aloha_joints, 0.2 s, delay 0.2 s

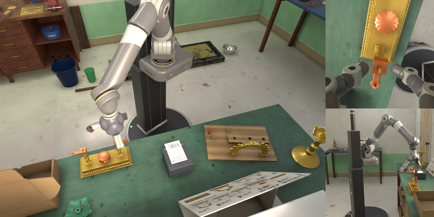R joints 43 34 -24 96 -1 62 104, 336 -507 154, -1 -2 -100, -97 23 0, 37, tips 0 -31 175, 30 125 157, 0 29 178, -30 119 162. Torso joints 726. Base. Camera 911 -705 960, -53 44 -72, 64 77 -1
[0.753, 0.593, -0.418, 1.671, -0.022, 1.082, 1.817, 0.24, 0.000, -0.031, 0.175, 0.030, 0.125, 0.157, 0.000, 0.029, 0.178, -0.030, 0.119, 0.162, 0.726, 0.000, 0.000, 0.000]

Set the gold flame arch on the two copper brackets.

[0.746, 0.574, -0.428, 1.659, -0.042, 1.120, 1.811, 0.18, 0.000, -0.028, 0.175, 0.030, 0.125, 0.157, 0.000, 0.024, 0.177, -0.030, 0.125, 0.157, 0.726, 0.000, 0.000, 0.000]
